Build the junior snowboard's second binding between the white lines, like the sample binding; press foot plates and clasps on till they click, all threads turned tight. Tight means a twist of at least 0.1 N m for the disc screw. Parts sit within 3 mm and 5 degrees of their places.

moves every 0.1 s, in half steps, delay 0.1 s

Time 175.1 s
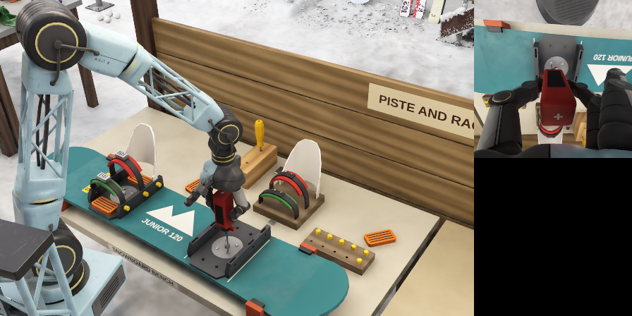C536 R476758542496600502421495561034t500473674i530606672m500530677r470595676e404609504

hold
hold
hold
R497520500
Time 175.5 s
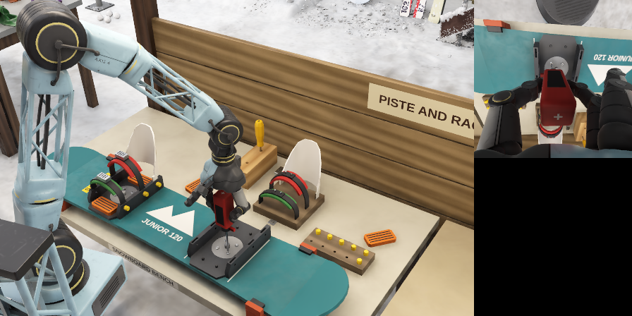C536 R476758542495600502421495561034t500473674i530606672m500530677r470595676e404609504

hold
hold
hold
hold
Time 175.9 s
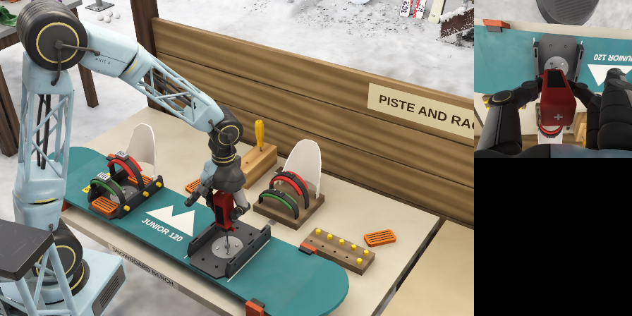C536 R476758542496600502421495561034t500473674i530606672m500530677r470595676e405609504

hold
R497518498
hold
hold
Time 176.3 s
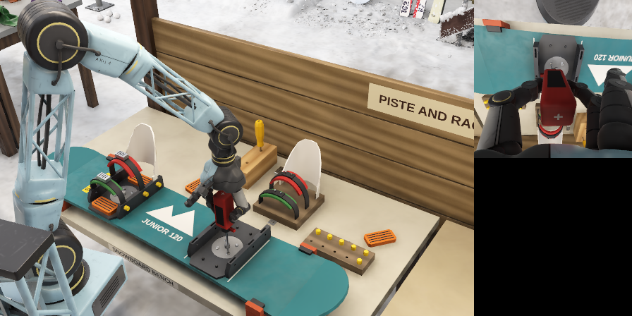C536 R476758542496600502421495561034t500473674i530606672m500530677r470595676e405609504

hold
R497516500
R497514500
R497510500500502500500
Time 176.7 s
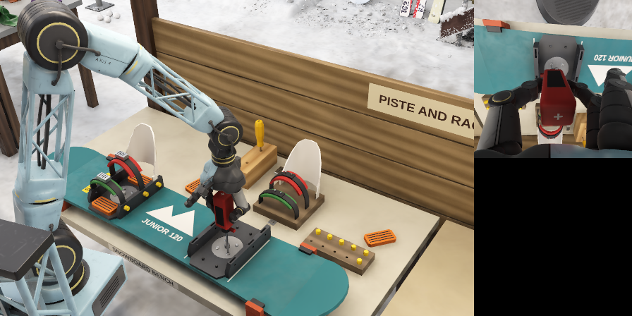C536 R476759542495600502421495561034t500473674i530606672m500530677r470595676e405609504

R498506499
R497502498
hold
hold
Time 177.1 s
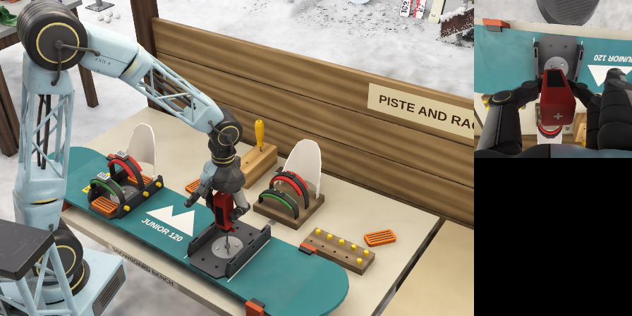C536 R476758542496600502420495560034t500472674i530606672m500530678r470595676e404609504

R498504496
R500504497
R501504498
R502504501
hold
R500504503
R498504503
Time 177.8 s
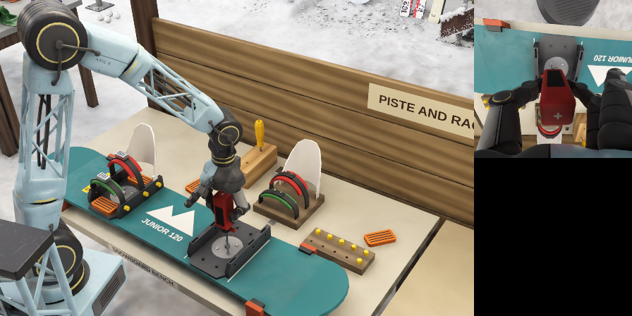C536 R476758542495600502420495560034t500472674i530606672m500530678r470595676e404609504

R496504502
R496504499
R495504496
hold
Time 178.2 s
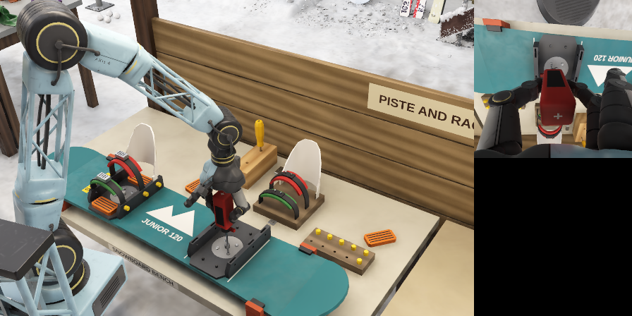C536 R476758542496600502420495560034t500472674i530606672m500530678r470595676e404609504

R498506499
hold
R500508500
hold
hold
R500510500
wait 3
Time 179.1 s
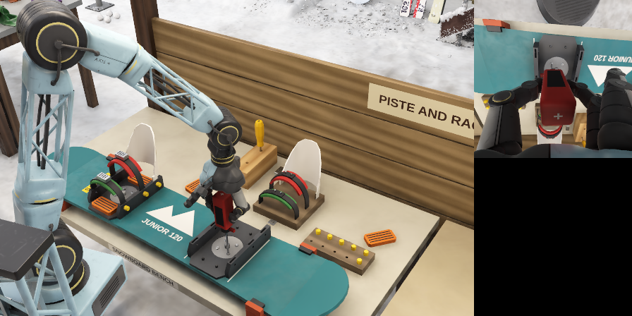C536 R476758542496600502420495560034t500472674i530606672m500530677r470595676e404609504

hold
R500512500
hold
hold
hold
hold
R498514499
hold
hold
hold
hold
hold
R498516499
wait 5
R497512500
R497508500
R498504499
R497502498
hold
R496504495
